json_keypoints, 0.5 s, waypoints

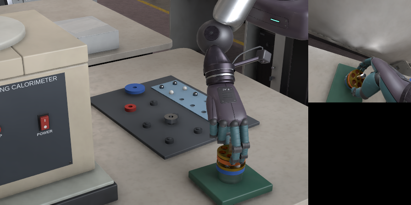R 493 372 90, 0 0 -100, 33 94 0, 56, tips 15 11 124, 24 82 125, 6 83 126, -10 42 56, -22 41 51. Base. Camera 1063 1104 631, -42 -80 -43, -88 47 -1
{"arm": {"points": [493.7, 372.3, 209.5, 480.8, 336.3, 89.5, 506.0, 408.5, 89.5], "thumb": [14.7, 11.0, 124.4], "index": [24.4, 82.0, 125.3], "middle": [6.4, 82.9, 125.6], "ring": [-9.9, 42.5, 55.9], "little": [-21.8, 41.2, 50.9]}, "base": [0.0, 0.0, 0.000]}

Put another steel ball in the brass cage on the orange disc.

{"arm": {"points": [493.3, 372.4, 222.8, 479.0, 332.0, 102.8, 507.3, 413.0, 102.9], "thumb": [15.3, 6.0, 124.4], "index": [24.4, 87.0, 125.3], "middle": [6.4, 86.7, 125.5], "ring": [-9.8, 40.8, 62.9], "little": [-21.4, 39.6, 57.2]}, "base": [-0.2, -0.2, 0.000]}
